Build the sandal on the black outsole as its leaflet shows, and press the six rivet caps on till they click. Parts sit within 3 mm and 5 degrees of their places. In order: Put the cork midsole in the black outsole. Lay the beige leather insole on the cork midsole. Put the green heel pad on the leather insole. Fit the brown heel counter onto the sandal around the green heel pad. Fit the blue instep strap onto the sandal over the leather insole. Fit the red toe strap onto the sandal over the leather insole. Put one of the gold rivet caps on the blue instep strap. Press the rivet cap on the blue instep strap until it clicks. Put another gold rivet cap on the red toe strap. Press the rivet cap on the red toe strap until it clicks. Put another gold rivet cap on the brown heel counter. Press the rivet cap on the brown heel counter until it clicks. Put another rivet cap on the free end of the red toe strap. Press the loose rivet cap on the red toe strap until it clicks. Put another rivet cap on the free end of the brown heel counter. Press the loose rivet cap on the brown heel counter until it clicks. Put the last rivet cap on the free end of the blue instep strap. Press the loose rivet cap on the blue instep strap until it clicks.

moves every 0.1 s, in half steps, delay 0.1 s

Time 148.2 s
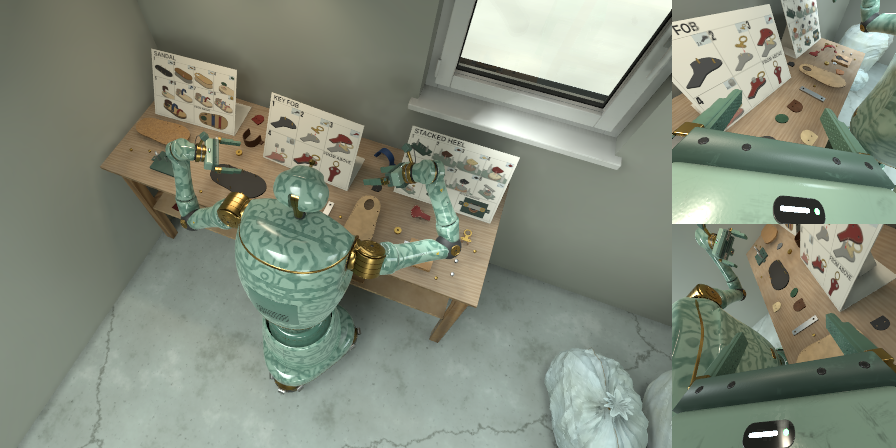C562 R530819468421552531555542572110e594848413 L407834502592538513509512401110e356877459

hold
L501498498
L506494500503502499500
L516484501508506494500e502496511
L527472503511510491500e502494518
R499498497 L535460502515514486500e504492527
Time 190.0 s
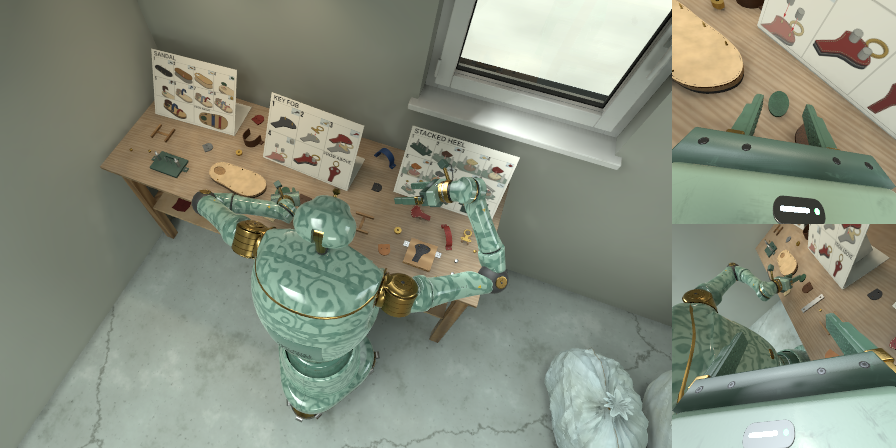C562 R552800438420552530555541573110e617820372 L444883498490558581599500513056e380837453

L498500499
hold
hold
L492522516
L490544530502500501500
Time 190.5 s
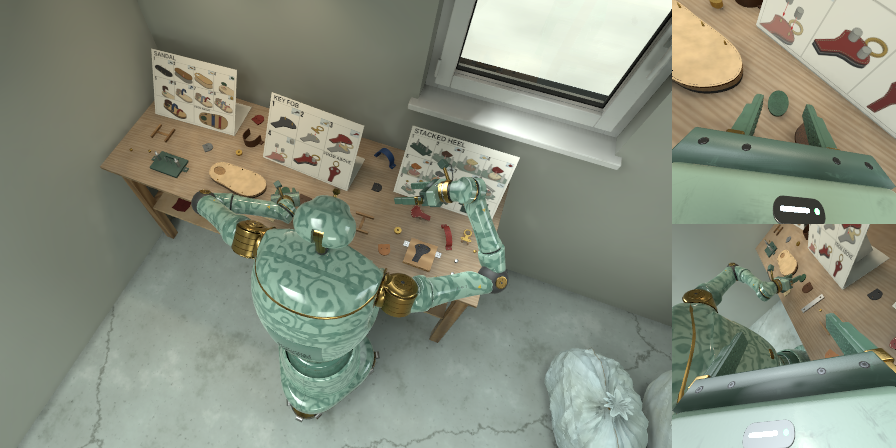C562 R552800438420552530555541573110e617820372 L444885499490558581599499513056e379836453

L489550532
L493540525
L496528518500500500500
L498522512
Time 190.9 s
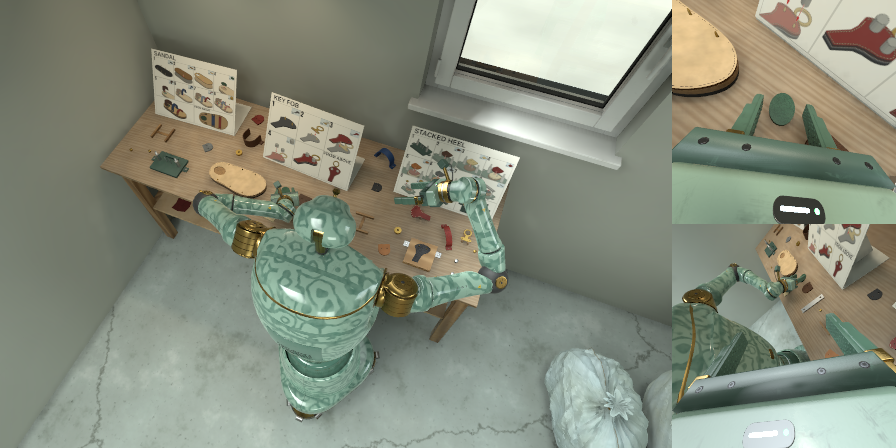C562 R552800438420552530555541573110e617820372 L442894505489557581599500513056e381838453

L498518512
L499516510
L498510506
hold
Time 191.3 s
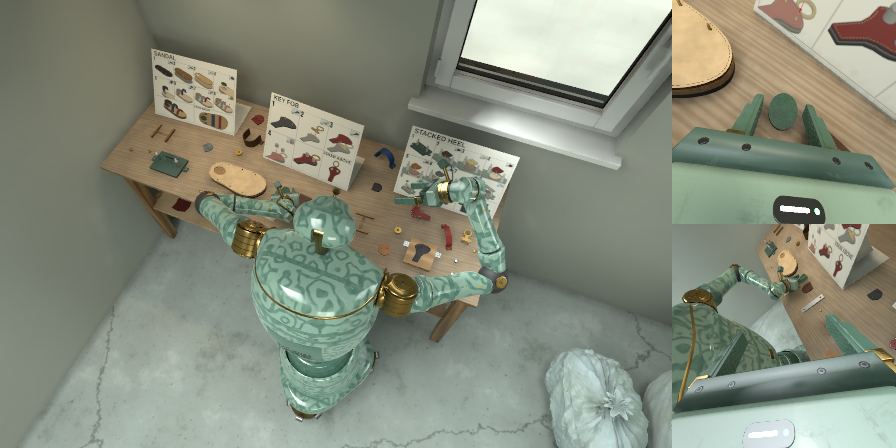C562 R552800438420552530555541573110e617820372 L442897507489557582599500513055e381839453

hold
hold
L499498502497498501500
L499496504497496501500
hold
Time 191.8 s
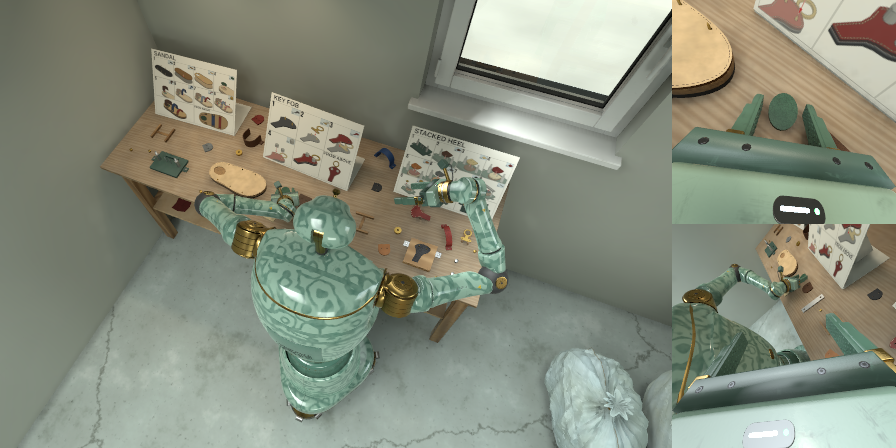C562 R552800438420552530555541573110e617820372 L441897508489558581599500514056e382839453

L500496500
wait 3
L501500498500500500460
L501500498500500500460
L498500499500500500460
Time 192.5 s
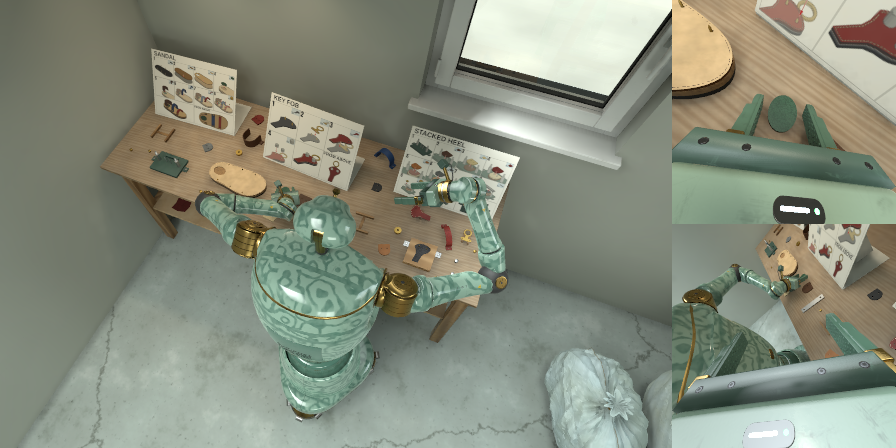C562 R552800438420552530555541573110e617820372 L442896508488558581599500515056e382839453

L498498499
hold
L501498498500500500490
L500500500502500501490
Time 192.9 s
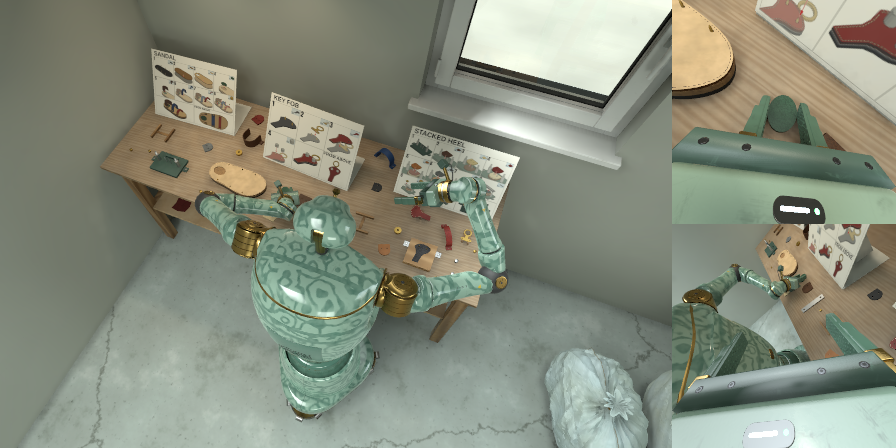C562 R552800438420552530555541573110e617820372 L441896508488558581599500515039e382839453

L500500500500500500490
L500500500500500500500
hold
hold
hold
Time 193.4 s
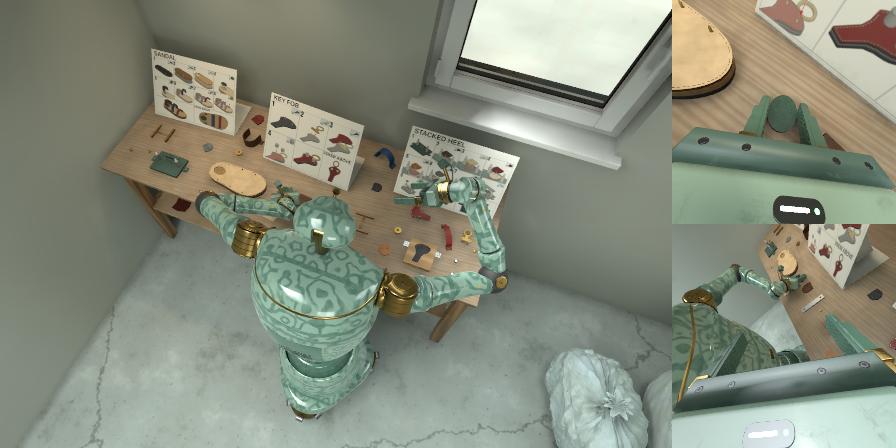C562 R552800438420552530555541573110e617820372 L442896508488557581599500515038e382839453

hold
L498476499
L493452502500498500500
L471440509500488500500
L445440517500476500500
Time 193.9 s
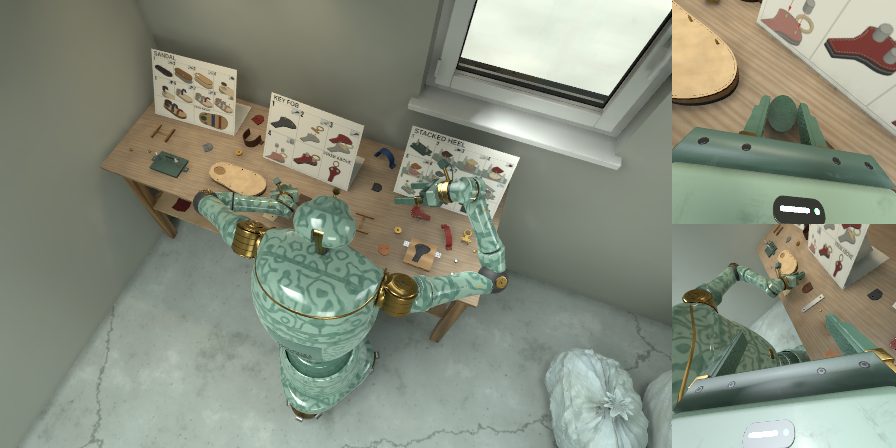C562 R552800438420552530555541573110e617820372 L440890508487557581599500516038e381837453

L424444525500468500500e478462497
L412452529501462503500e478462497
L407466530501460503500
L408480528499460502500
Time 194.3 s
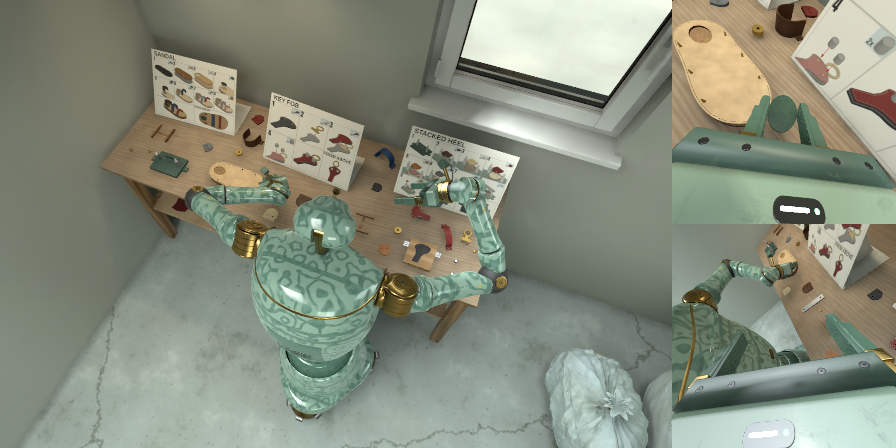C562 R552800438420552530555541573110e617820372 L424879513468557576592500539038e376830452

L409492526500460500500
L409498526500460500500
L409502526499460502500
L409502524499460502500
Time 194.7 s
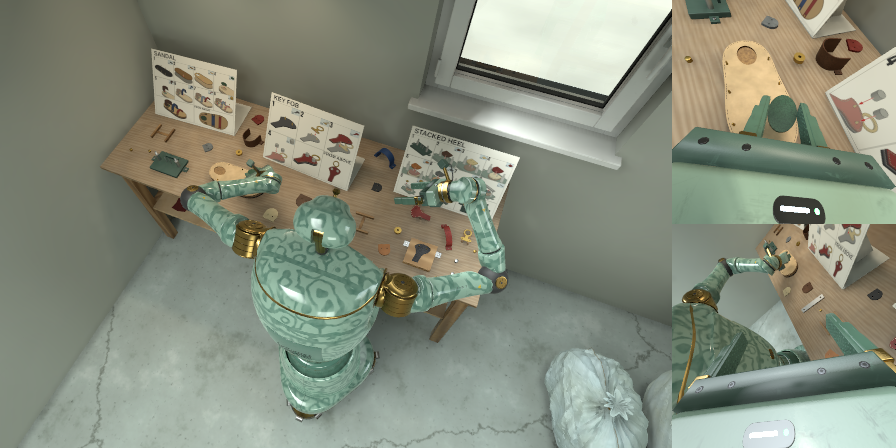C562 R552800438420552530555541573110e617820372 L405878519448558563577500564038e373826451

L409508524502462501500
L411518525502462501500
L412526523499460502500
L419530521500464500500
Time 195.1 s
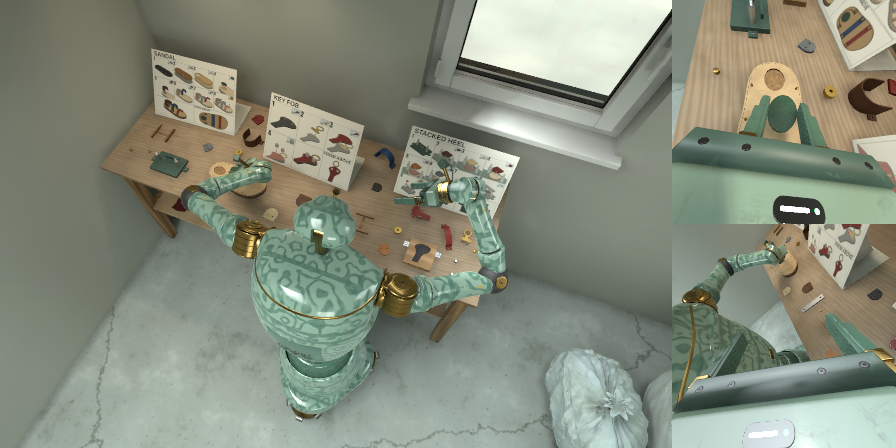C562 R551800438420552530555541573110e617820372 L384881524430557543553500585038e374827452

L449520512500478500500
L482506502500492500500
hold
hold
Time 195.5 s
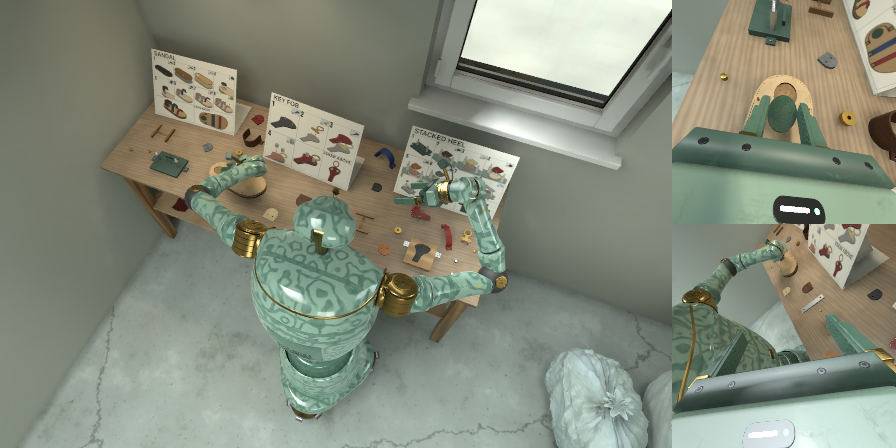C562 R552800438420552530555541573110e617820372 L377884526426558536544500590038e376829453

L479508512498500493500
L460514524494502487500
L452514528493502485500
L458514524494502485500
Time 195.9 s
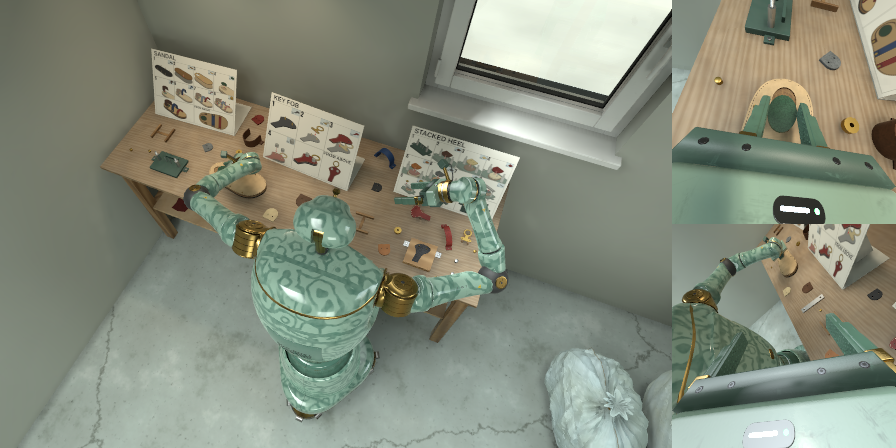C562 R551800438420552530555541573110e617820372 L370886530431564534544500590038e375827452

L473516516
L489516507499502496500
L500516500
L501512498
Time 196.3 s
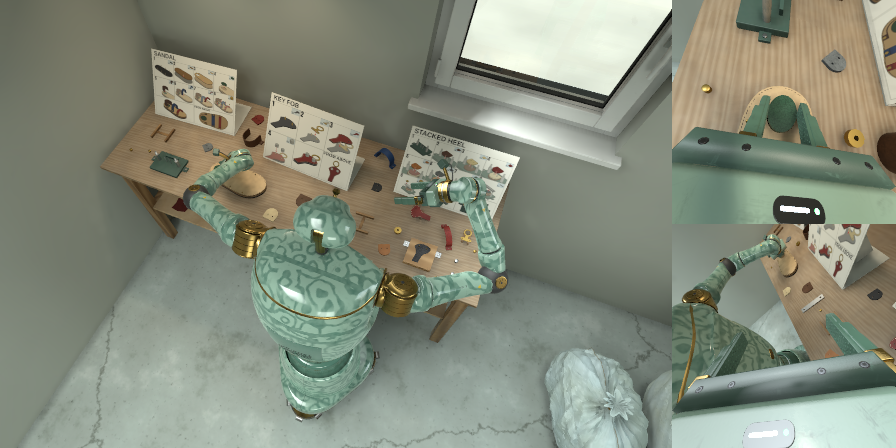C562 R552800438420552530555541573110e617820372 L367889532434567534545499589038e375827452

L498508499
L496502501
L495500502
L495500502
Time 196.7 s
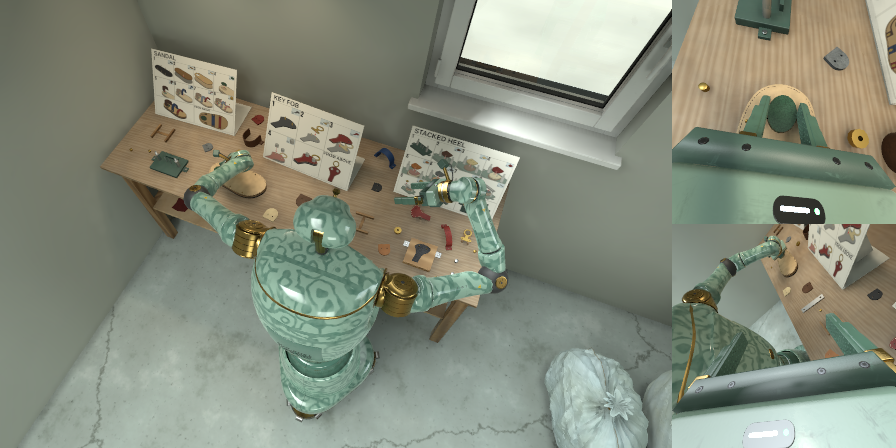C562 R552800438420552530555541573110e617820372 L367891532434567534545499589038e375828452

L497500501501500503500
L498500499504500506500
L499500497506500508500
L501502498504500508500
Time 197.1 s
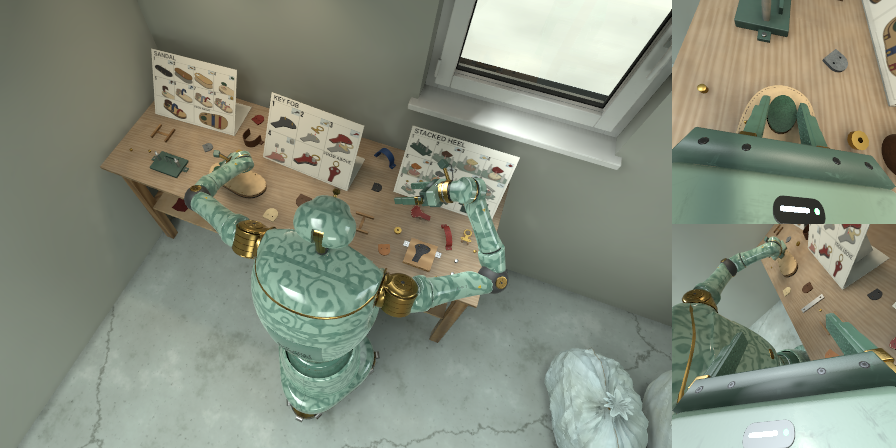C562 R552800438420552530555541573110e617820372 L366891533432564535545499589038e376829452

L501502498504500508500
L501502498504500508500e506502506
L501504498504500508500
L503504499502500507500
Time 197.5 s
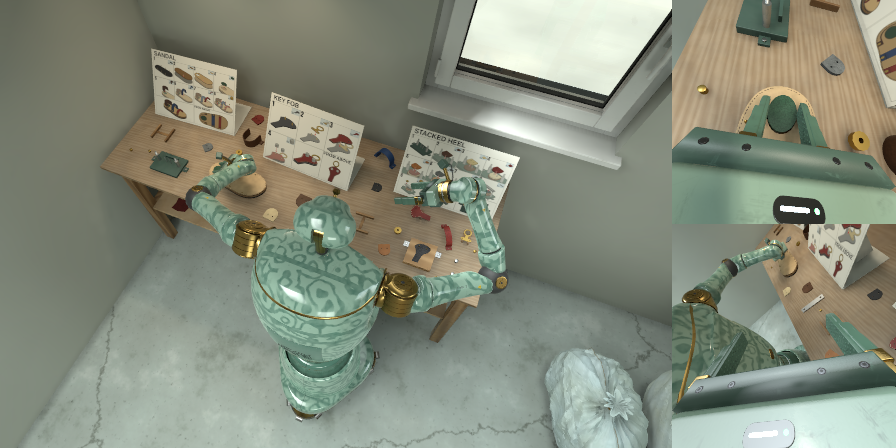C562 R552800438420552530555541573110e617820372 L366891533428559537545498589038e377830453

L503504499501500504500
hold
hold
L500502500
L500502500498500499518
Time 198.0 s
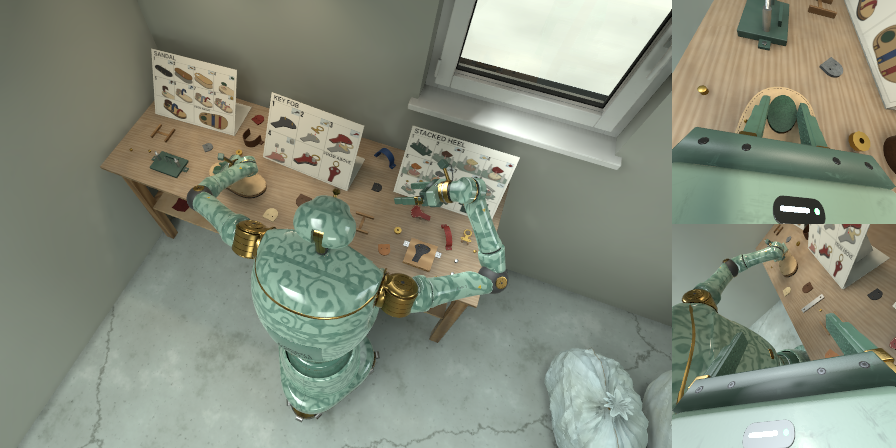C562 R552800438420552530555541573110e617820372 L366891532427556538545499589038e377830453

L500500500
hold
hold
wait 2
L500478500
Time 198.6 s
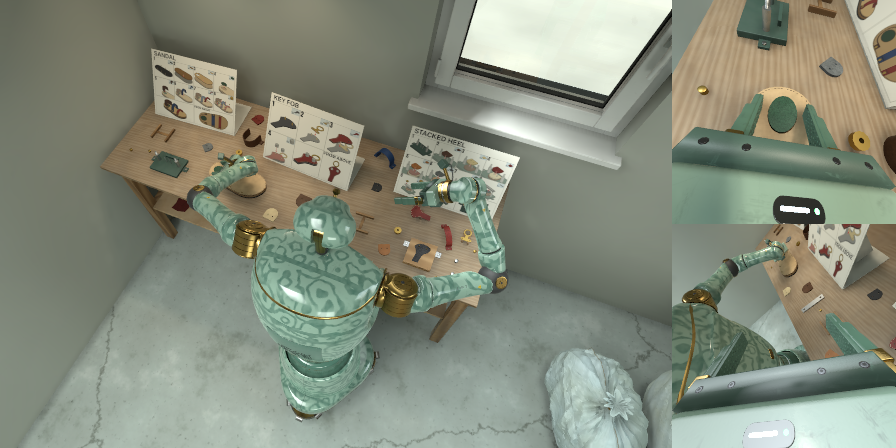C562 R552800438420552530555541573110e617820372 L366891533427557537545499589056e377830454

L500454500
L503428499
L506416494
L511408493
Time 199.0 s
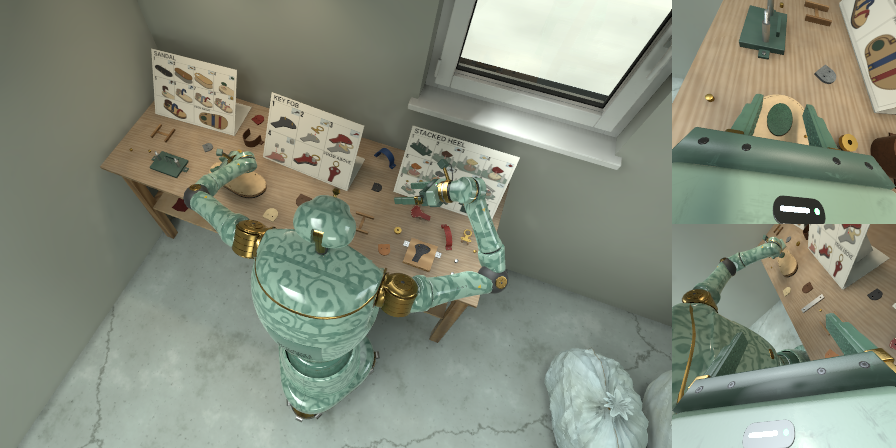C562 R551800438420552530555541573110e617820372 L367883532427557537545499589056e375827452

L514418490
L525468483
L532520475
L524532481
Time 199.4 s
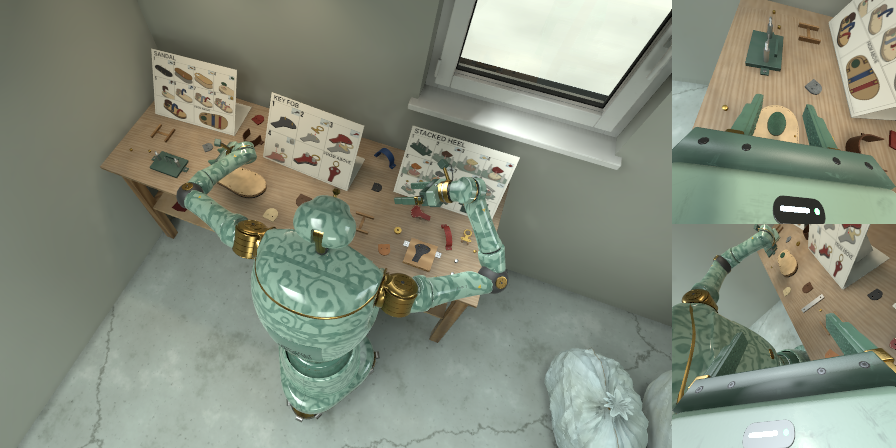C562 R552800438420552530555541573110e617820372 L370868530427557537545499589056e372822451

hold
L501502498
hold
hold
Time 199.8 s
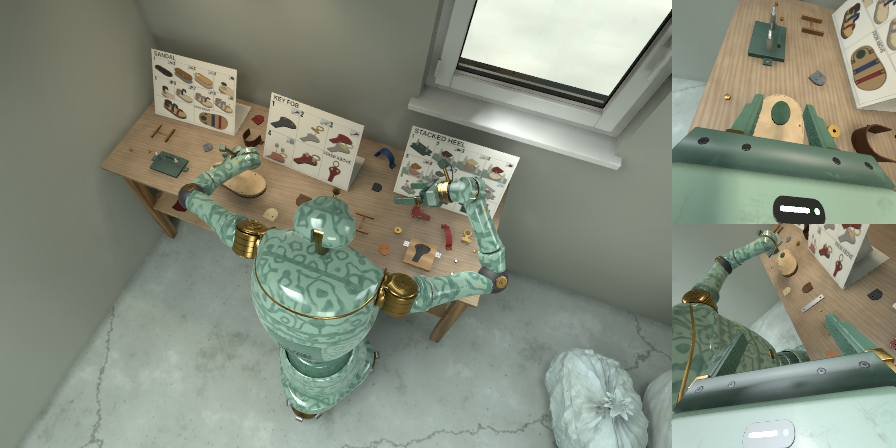C562 R551800438420552530555541573110e617820372 L373872528427557537545499589056e372823451

hold
B500504500
B500514500
B500527500
B500538500
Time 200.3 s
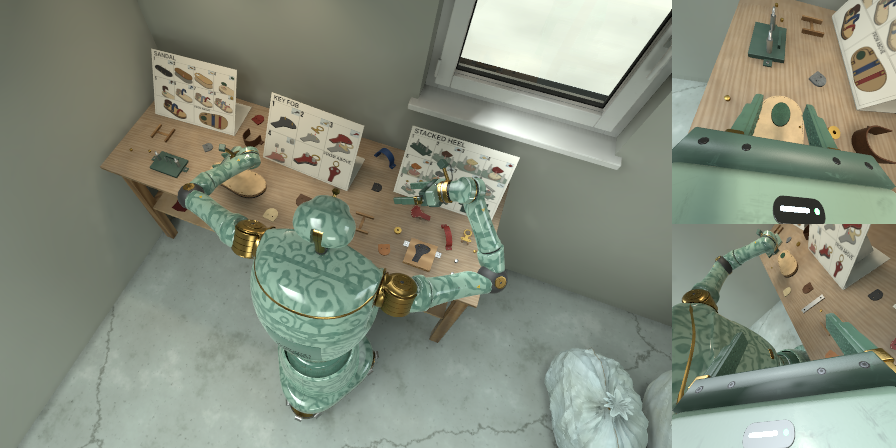C562 R549800439420552530555541573110e612820374 L371872529426557537545499589056e367823453

B500542500
B500540499
B500531499
B500517500
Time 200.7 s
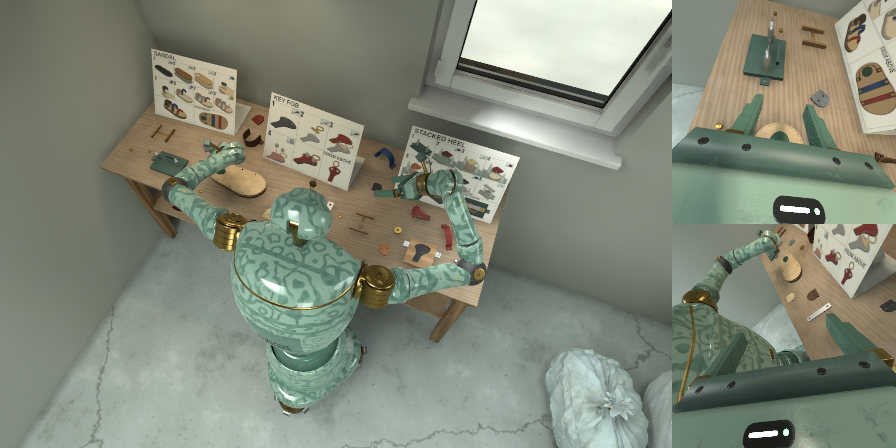C562 R532800446420552530555541573110e597820380 L354873536427557537545499589056e353823459

hold
hold
hold
hold
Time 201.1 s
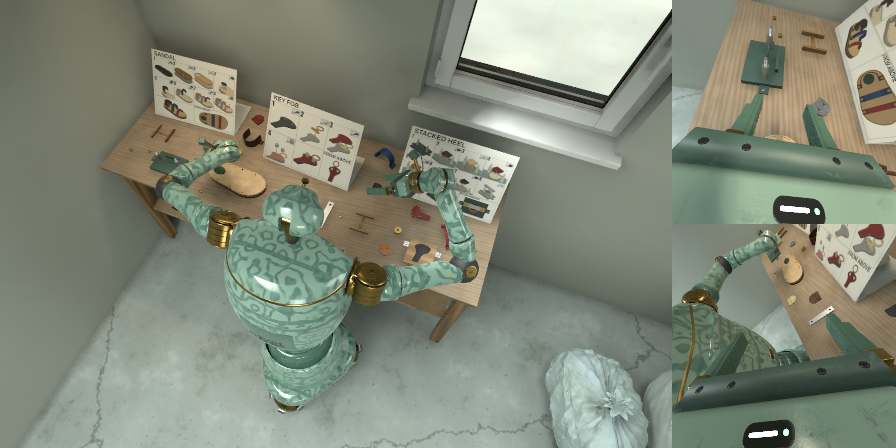C562 R531800447420552530555541573110e596820380 L353872536427557537545499589056e352823460

hold
hold
hold
hold
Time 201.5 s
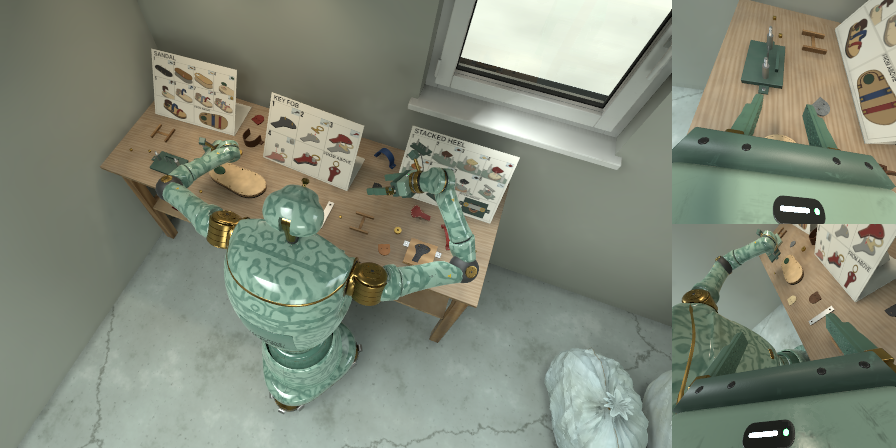C562 R531800447420552530555541573110e596820380 L352872536427557537545499589056e351823460

L505500504500502500497
L535504522497512497497
L565506544496522492482
L584508556494528492500
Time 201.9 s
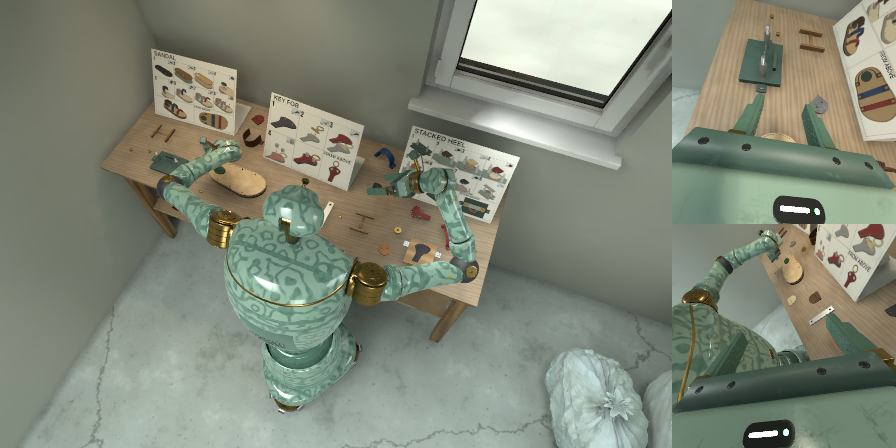C562 R530800447420552530555541573110e596820380 L357873540430558540550500587040e354825462

L586508559494530492486
L586510557494530492500
L586508557494530492500
L586508557492530493500
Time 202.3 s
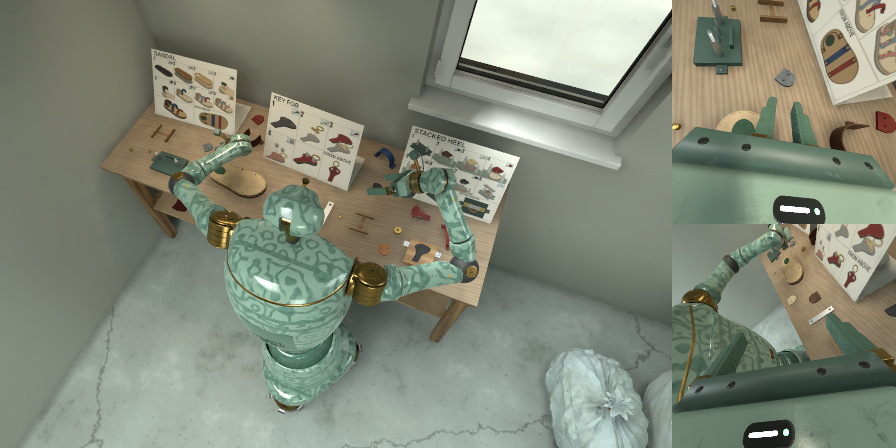C562 R531800447420552530555541573110e596820380 L375875552443564551566500575021e363829469

L586508557492530493500
L587508555494530494500
L582508551494530494500
L552504533495520496500
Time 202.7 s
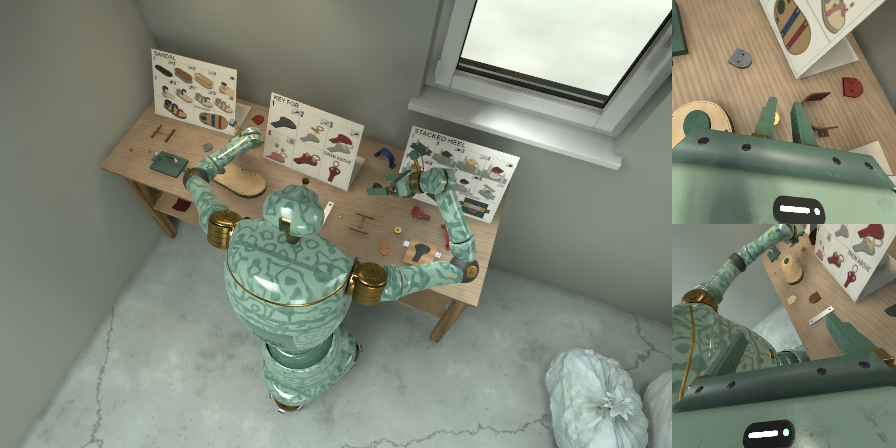C562 R531800447420552530555541573110e596820380 L392876564457569558581500559021e375831475

L520502511499508497500
hold
hold
L498498499
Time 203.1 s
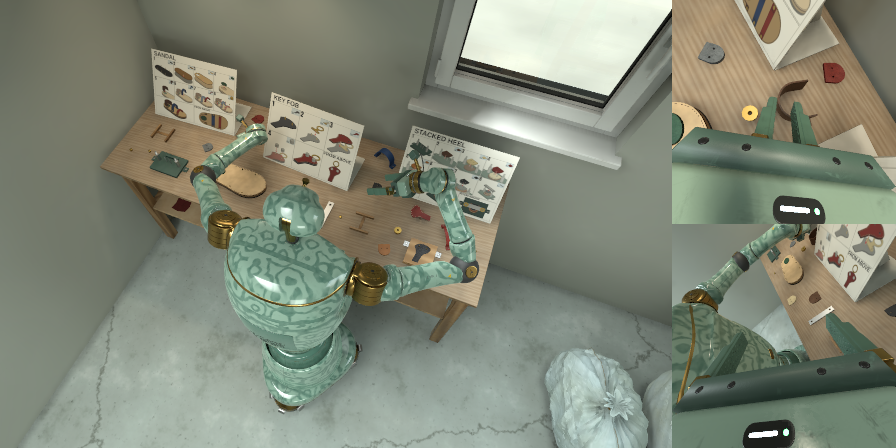C562 R530800447420552530555541573110e596820380 L397877567462571559584500554021e376832476

hold
L491508508
L477526524502500501500
L472538533502498501500
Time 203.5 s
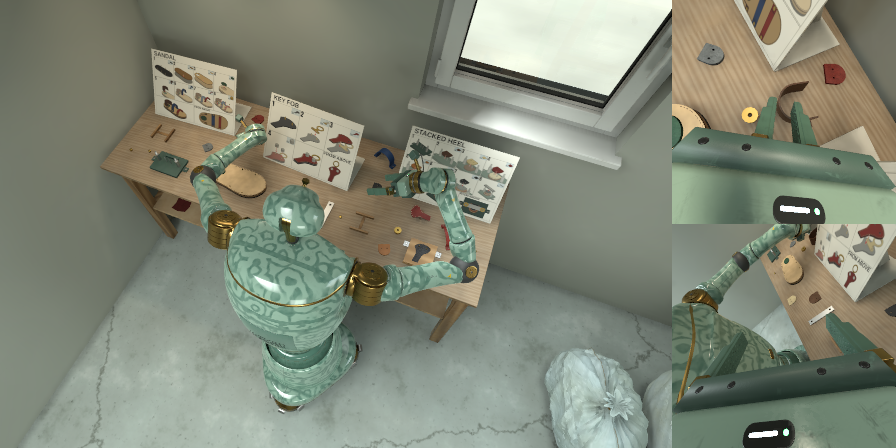C562 R531800447420552530555541573110e596820380 L396878568462571560584500554021e376832476

L475538530
L483534519
L491532508
L497524501
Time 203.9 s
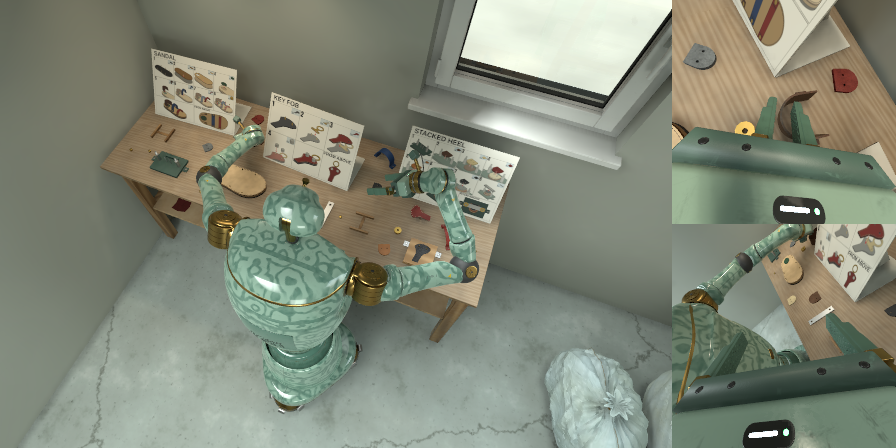C562 R531800447420552530555541573110e596820380 L391887574461570560584500555021e381835477

hold
hold
L499498497
hold
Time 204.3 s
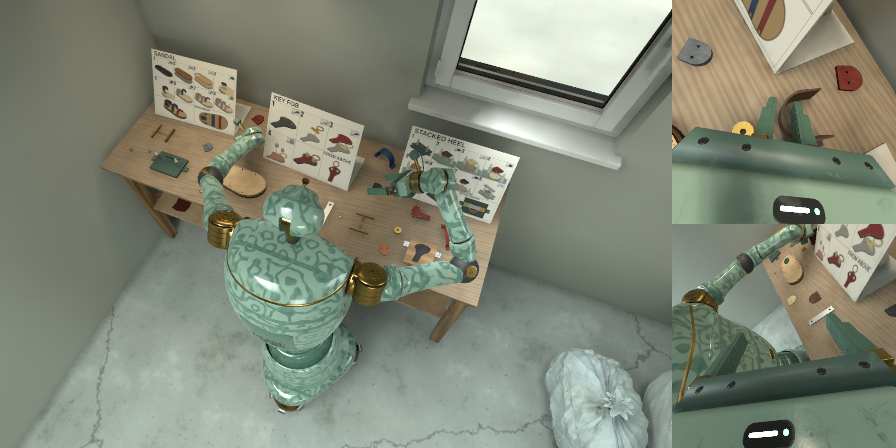C562 R531800447420552530555541573110e596820380 L391889574461570560584500555021e382835477

L501500498500500500479
hold
hold
L498498499
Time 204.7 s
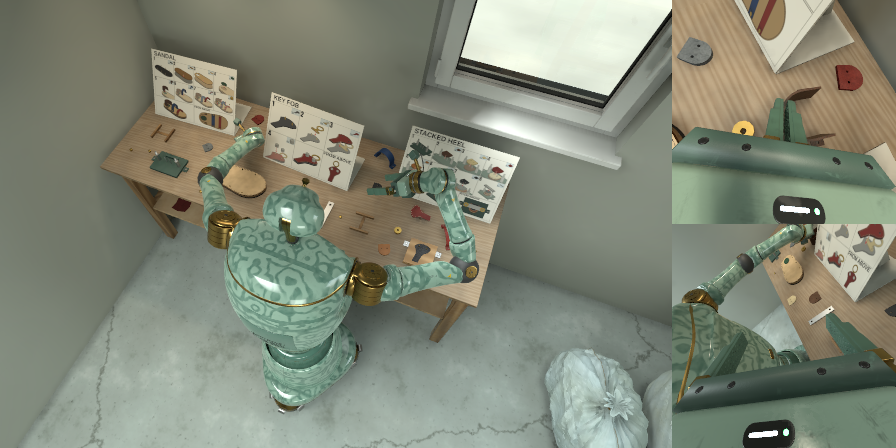C562 R531800447420552530555541573110e596820380 L391889574461570560584500555004e382835477

hold
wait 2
L500486500
L500474500
L500456500
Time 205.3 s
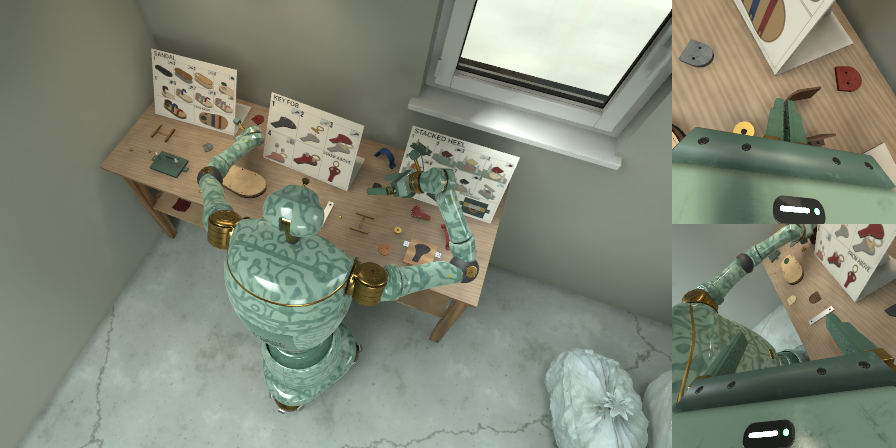C562 R531800447420552530555541573110e596820380 L391886574461570560584500555004e381834477

L500440500
L500418500e480464504
L500404500
L499394502
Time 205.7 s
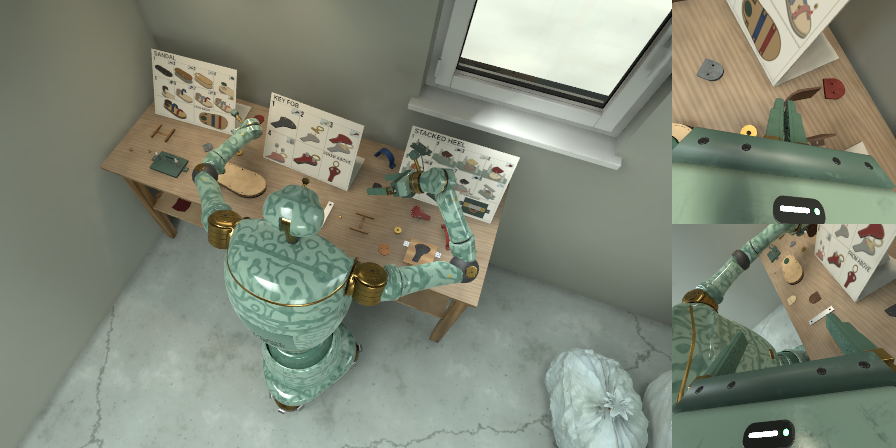C562 R531800447420552530555541573110e596820380 L391873574461570560584500555004e378830478

L499394502
L499394502
L500400500
L500436500
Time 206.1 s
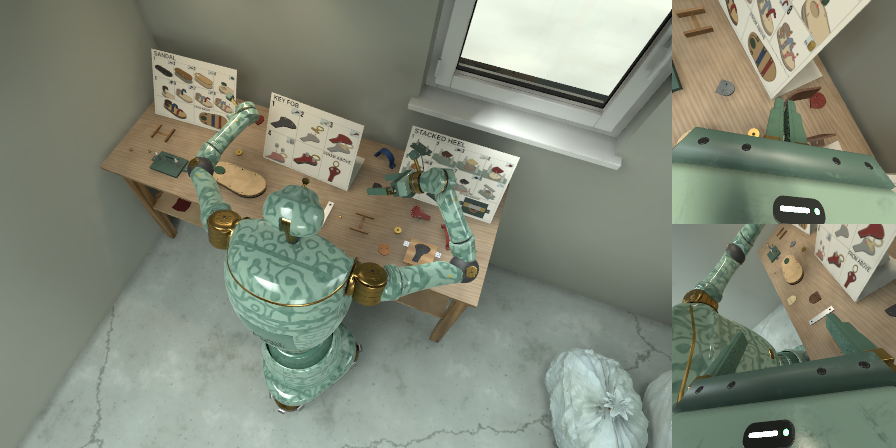C562 R531800447420552530555541573110e596820380 L391851574461570560584500555004e376822479

L500476500502500501500
hold
hold
hold
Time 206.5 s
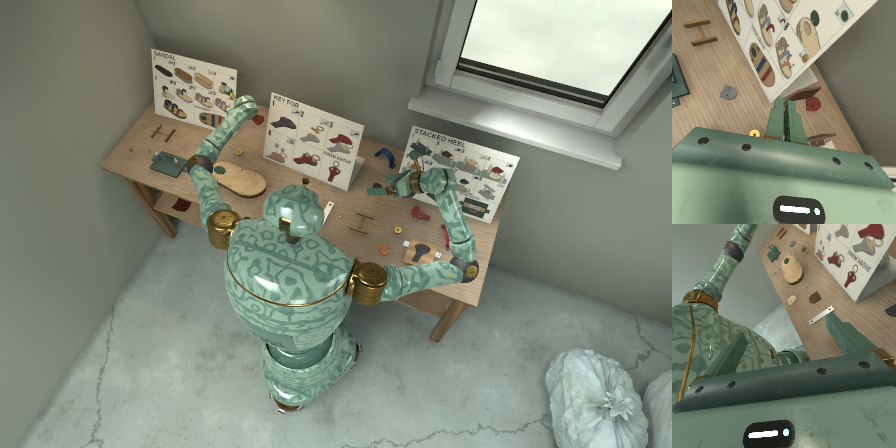C562 R531800447420552530555541573110e596820380 L391846574461570560584499555004e376820479

B501505503
B502515508
B502527514
B503537519
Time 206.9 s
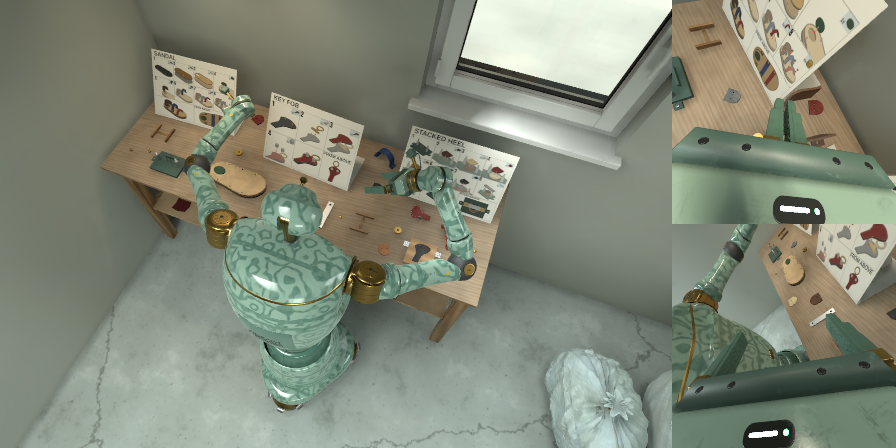C562 R525800451419552529553541574110e591820386 L382846575460570559583500556004e369820481

L494502500 B504546524
B504553528
B504558531
B505562533
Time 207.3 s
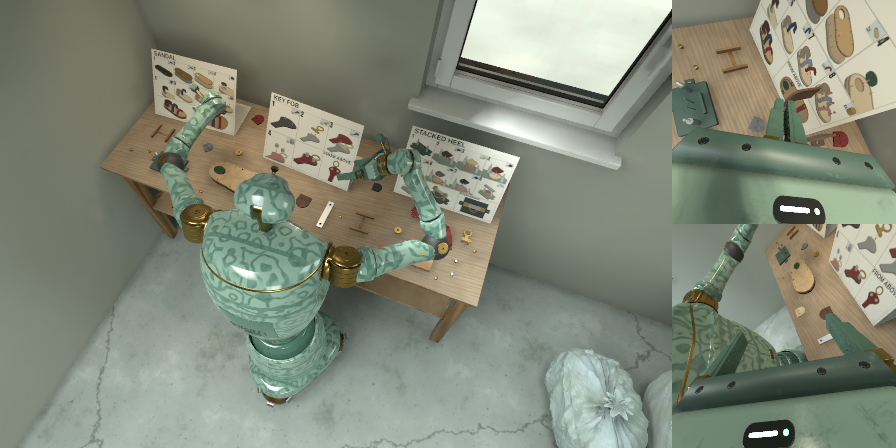C562 R502800463418552523548541577110e576820400 L352846578456570557579500562004e349820482

B505564534
B505564534
B505561532
B505556530
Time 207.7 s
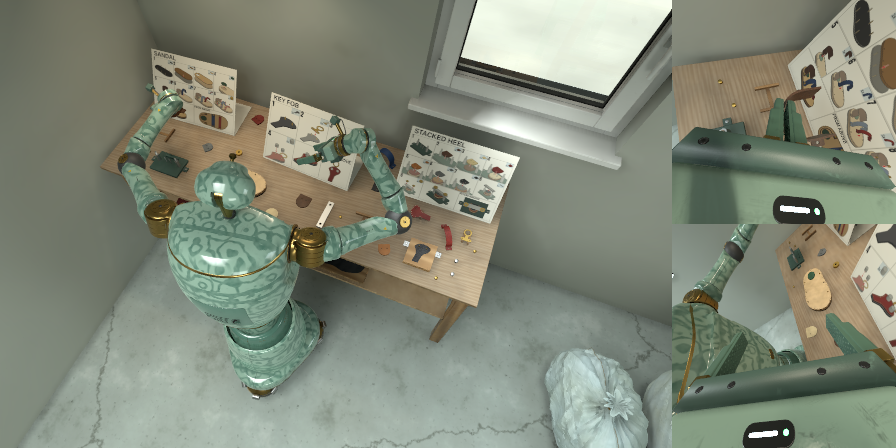C562 R464800481416552514539541582110e542820429 L302846578450570551571499570004e306820482

B504550526
B503542522
B503533517
B502522512
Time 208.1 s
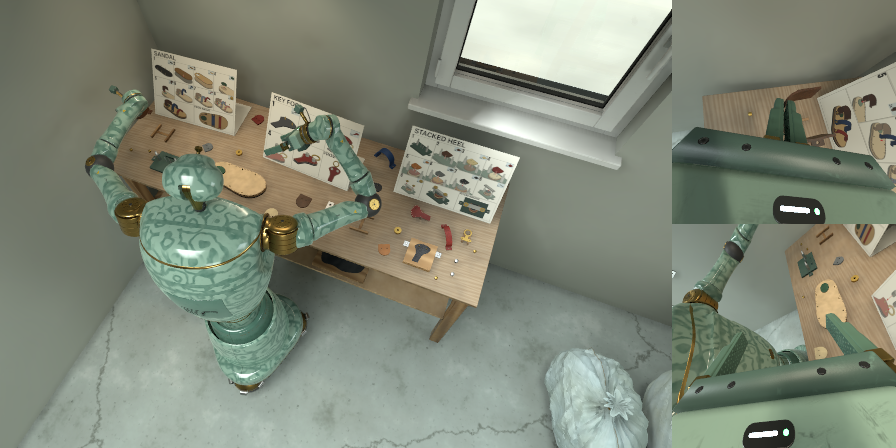C562 R439800489415552508534541585110e521820442 L271846575447570548567499575004e282820480

B501511506
hold
hold
hold
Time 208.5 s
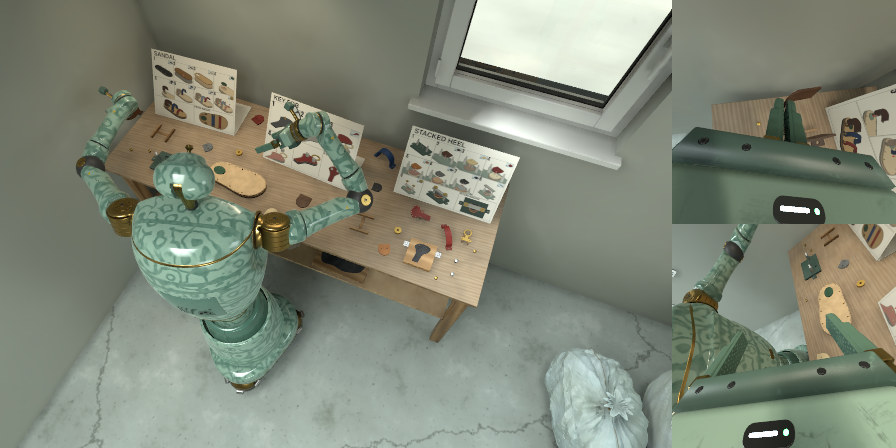C562 R437800490415552508533541585110e518820444 L268846575446570547566499575004e279820480

hold
hold
hold
L539508509500516500500
